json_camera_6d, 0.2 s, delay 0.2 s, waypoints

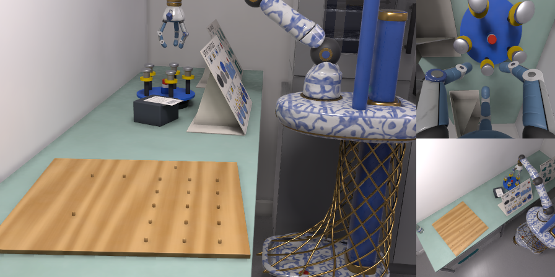R -138 -379 2048, -3 95 31, -79 -22 58, 57, tips 0 -36 146, 32 18 146, -32 18 146. Base. Camera 530, 2 -95 -32
{"arm": {"position": [-0.138, -0.379, 2.048], "rotation": [-0.616, 0.227, -0.754, -0.787, -0.216, 0.578], "gripper": 0.057, "thumb": [0.000, -0.036, 0.146], "index": [0.032, 0.018, 0.146], "middle": [-0.032, 0.018, 0.146]}, "base": [0.000, 0.000, 0.000]}

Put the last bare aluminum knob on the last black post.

{"arm": {"position": [-0.134, -0.389, 1.981], "rotation": [-0.616, 0.225, -0.755, -0.787, -0.216, 0.577], "gripper": 0.057, "thumb": [0.000, -0.035, 0.146], "index": [0.032, 0.018, 0.146], "middle": [-0.032, 0.019, 0.146]}, "base": [0.000, 0.001, 0.000]}
